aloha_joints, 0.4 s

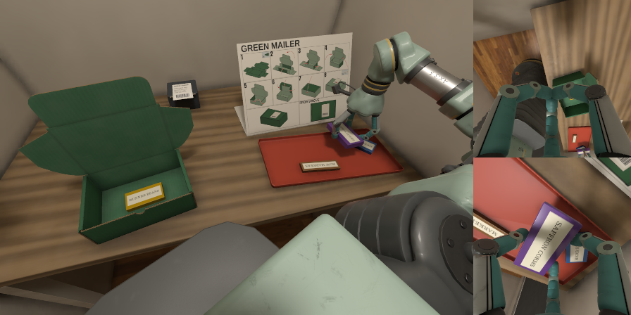R joints 117 103 -106 100 -138 125 -116, 269 -625 874, 0 0 -100, -36 -93 0, 64, tips 0 -48 147, 29 21 145, -29 20 144. L joints 124 40 -97 85 -117 137 -7, 492 253 1117, 0 0 -100, 100 -5 0, 0, tips 0 7 133, 7 -4 133, -6 -4 134. Torso joints 271. Base. Head -36 49. Camera 87 -48 1304, 53 -39 -75, -59 -81 0
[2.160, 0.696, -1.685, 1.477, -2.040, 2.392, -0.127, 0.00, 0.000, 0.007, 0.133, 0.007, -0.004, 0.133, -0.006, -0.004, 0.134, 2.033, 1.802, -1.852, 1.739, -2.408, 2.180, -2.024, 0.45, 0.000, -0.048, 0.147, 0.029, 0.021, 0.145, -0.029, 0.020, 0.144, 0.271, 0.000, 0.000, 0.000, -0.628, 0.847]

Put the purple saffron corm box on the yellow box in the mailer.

[2.162, 0.695, -1.686, 1.475, -2.040, 2.393, -0.130, 0.00, 0.000, 0.004, 0.131, 0.003, -0.001, 0.131, -0.003, -0.002, 0.131, 2.138, 1.764, -1.930, 1.889, -2.409, 2.240, -1.751, 0.34, 0.000, -0.037, 0.145, 0.026, 0.014, 0.144, -0.025, 0.013, 0.142, 0.270, 0.000, 0.000, 0.000, -0.626, 0.848]
